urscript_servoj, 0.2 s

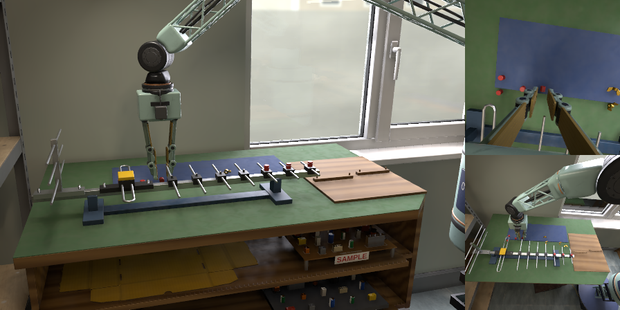R joints 22 61 69 0 50 67, 937 -365 851, 0 0 -100, -100 -2 0, 28. Torso joints 157. Base. Camera 1046 933 1293, -23 -93 -29, -97 24 0
servoj([0.3831, 1.0690, 1.2033, 0.0034, 0.8751, 1.1613])
rq_move(214)
set_torso([0.157])
set_base([0.000, 0.000, 0.0000])

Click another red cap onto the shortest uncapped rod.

servoj([0.3822, 1.0811, 1.2085, 0.0015, 0.8527, 1.1630])
